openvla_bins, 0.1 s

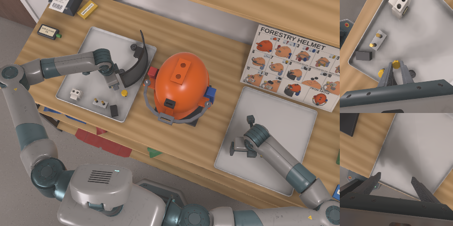R 312 164 1573, 6 32 95, 100 5 -8, 111. L -252 -130 1772, 5 31 95, -40 -86 31, 26. Base. Camera 1657, -6 -32 -95

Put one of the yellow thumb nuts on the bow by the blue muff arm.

128 128 128 128 128 128 221 128 127 124 128 128 128 41 128 128 128
